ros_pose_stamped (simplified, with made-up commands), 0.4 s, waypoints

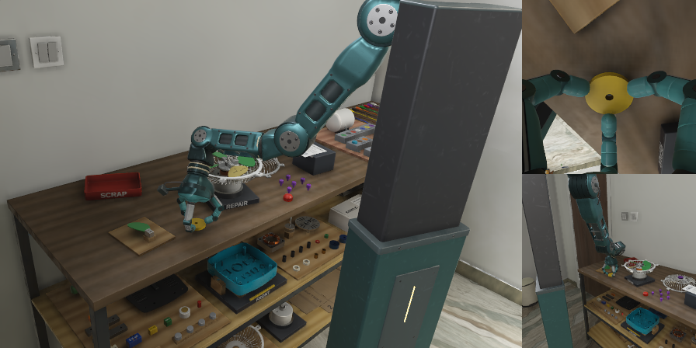R 326 333 838, 0 0 -100, 81 -59 0, 45, tips 0 -32 137, 26 15 136, -27 15 137. Base. Camera -706 627 1530, 81 -38 -44, -39 -92 7
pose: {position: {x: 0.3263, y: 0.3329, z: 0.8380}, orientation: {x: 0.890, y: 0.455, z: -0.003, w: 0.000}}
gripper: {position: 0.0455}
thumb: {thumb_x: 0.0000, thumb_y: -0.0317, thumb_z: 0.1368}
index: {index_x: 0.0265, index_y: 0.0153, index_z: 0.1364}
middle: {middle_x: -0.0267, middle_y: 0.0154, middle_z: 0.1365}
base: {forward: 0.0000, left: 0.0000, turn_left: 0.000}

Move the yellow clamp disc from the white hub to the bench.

pose: {position: {x: 0.3265, y: 0.3324, z: 0.8251}, orientation: {x: 0.890, y: 0.455, z: -0.002, w: -0.001}}
gripper: {position: 0.0307}
thumb: {thumb_x: 0.0000, thumb_y: -0.0248, thumb_z: 0.1337}
index: {index_x: 0.0175, index_y: 0.0103, index_z: 0.1314}
middle: {middle_x: -0.0167, middle_y: 0.0094, middle_z: 0.1315}
base: {forward: -0.0001, left: 0.0000, turn_left: 0.000}
